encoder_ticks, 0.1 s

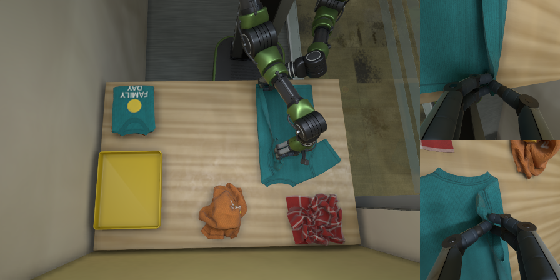R joints -29 43 55 8 -82 110, 686 56 73, 26 -42 -87, 2 -90 44, 0, tips 0 -5 142, 12 6 144, -12 7 144. L joints -16 -11 118 56 -81 116, 388 -12 44, 4 -36 -93, 8 -93 37, 0, tips 0 6 142, 12 -6 144, -12 -6 144. Torso joints 569. Base. Camera 879 -219 1093, -22 0 -97, -7 100 1
1715,2539,2677,2134,1118,3296,0,0,-5,142,12,6,144,-12,7,144,1862,1927,3396,2685,1129,3364,0,0,6,142,12,-6,144,-12,-6,144,569,0,0,2048

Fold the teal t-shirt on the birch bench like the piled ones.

1686,2567,2586,2082,1171,3316,0,0,10,134,12,-5,139,-12,-5,139,1894,1913,3377,2736,1134,3315,0,0,-8,134,12,5,139,-12,5,139,569,0,0,2048
